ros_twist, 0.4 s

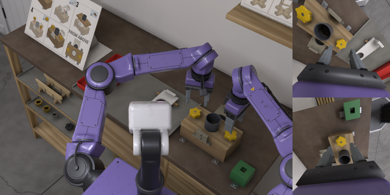R 533 -16 165, 0 0 -100, -100 10 0, 54. L 548 140 166, 0 0 -100, -41 91 0, 54. Base. Camera -339 -262 1199, 56 39 -73, 58 -81 1

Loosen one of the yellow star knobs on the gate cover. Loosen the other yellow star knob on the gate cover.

right_twist: {linear: {x: 0.002, y: 0.002, z: -0.122}, angular: {x: 0.02, y: 0.02, z: 0.00}}
right_gripper: {position: 0.054}
left_twist: {linear: {x: -0.001, y: -0.003, z: -0.125}, angular: {x: 0.00, y: 0.00, z: 0.00}}
left_gripper: {position: 0.054}
cmd_vel: {linear: {x: 0.000, y: 0.000}, angular: {z: 0.000}}
